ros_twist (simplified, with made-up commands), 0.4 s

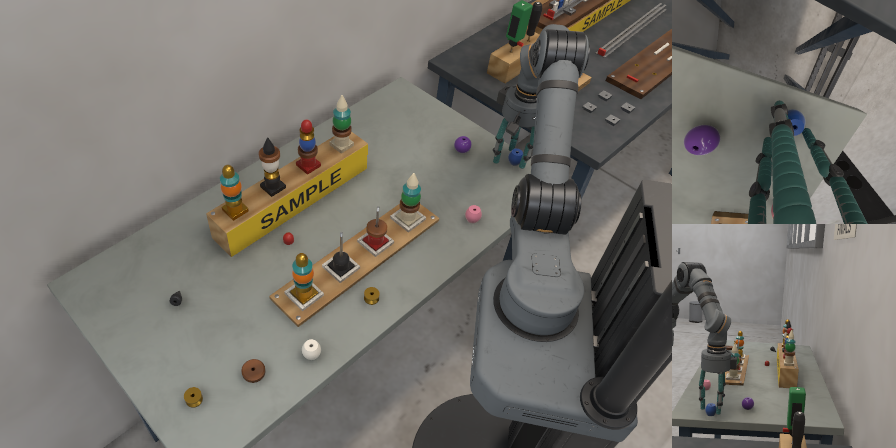R 97 -579 876, 0 1 -100, -90 -44 0, 61. Base. Camera 276 707 2027, 14 -63 -76, -98 -22 0

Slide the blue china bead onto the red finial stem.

twist: {linear: {x: 0.000, y: 0.001, z: -0.017}, angular: {x: 0.00, y: 0.00, z: 0.00}}
gripper: {position: 0.062}
cmd_vel: {linear: {x: 0.000, y: 0.000}, angular: {z: 0.000}}
